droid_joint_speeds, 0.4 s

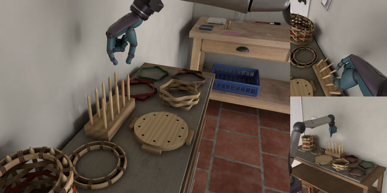R joints -6 34 -16 53 31 65 -40, 692 49 256, -1 -1 -100, 87 50 -1, 8, tips 20 28 124, 21 66 126, 6 35 74, -9 33 67, -20 34 60. Torso joints 581. Base. Camera 390 637 525, 31 -80 -52, -93 -36 1

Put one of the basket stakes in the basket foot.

[0.07, 0.14, 0.04, -0.23, 0.04, 0.12, -0.04, 0.93, 0.000, 0.000, 0.000, 0.000, 0.000, 0.000, 0.000, 0.000, 0.000, 0.000, 0.000, 0.000, 0.000, 0.000, 0.000, 0.000, 0.000, 0.000, 0.000]
